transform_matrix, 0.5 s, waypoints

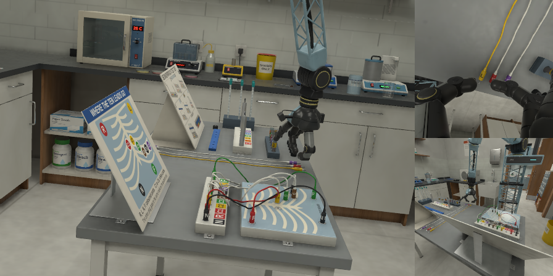R 337 -481 856, 2 -12 -99, 14 -98 12, 24, tips 0 -25 157, 30 124 157, 0 22 160, -30 125 157. Camera 908 1138 1298, -15 -96 -24, -99 13 9
matrix: 0.990 0.141 0.021 0.337 0.143 -0.982 -0.121 -0.481 0.004 0.123 -0.992 0.856; gripper: 0.024; thumb: 0.000 -0.025 0.157; index: 0.030 0.124 0.157; middle: 0.000 0.022 0.160; ring: -0.030 0.125 0.157

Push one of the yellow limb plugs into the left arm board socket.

matrix: 0.992 0.127 0.019 0.336 0.128 -0.984 -0.121 -0.482 0.003 0.123 -0.992 0.831; thumb: 0.000 -0.025 0.158; ring: -0.030 0.124 0.157
